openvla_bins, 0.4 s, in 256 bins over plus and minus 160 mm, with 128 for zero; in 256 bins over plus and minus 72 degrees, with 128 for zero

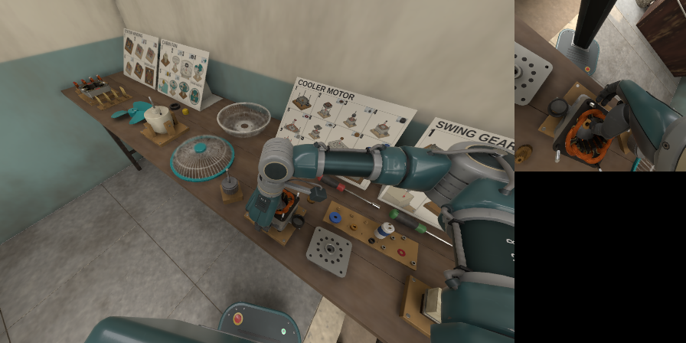R 44 124 526, 23 27 94, -51 85 -12, 42, tips 15 19 124, 24 76 125, 6 76 125, -10 40 66, -22 39 59. Base. Camera 564, 0 -65 -76

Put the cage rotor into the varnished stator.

128 105 101 128 128 128 112 128 128 128 128 128 128 128 128 128 128 128 128 128 128 128 128 128 128
